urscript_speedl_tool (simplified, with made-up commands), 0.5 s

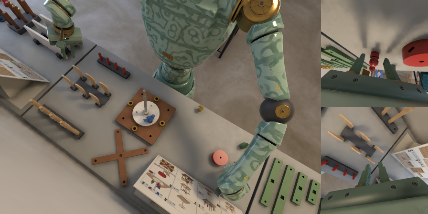R -360 603 494, -26 96 -11, -90 -28 -33, 22. L 389 800 37, 57 79 23, -38 1 92, 54. Base. Camera 832, 4 92 40, 100 -5 0

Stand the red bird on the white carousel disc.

right: speedl(in_tool([0.000, 0.000, 0.000, 0.00, 0.00, 0.00]), a=5)
right: rq_move(204)
left: speedl(in_tool([-0.001, -0.001, 0.035, 0.00, 0.00, 0.00]), a=5)
left: rq_move(130)
set_base([0.000, 0.000, 0.000])
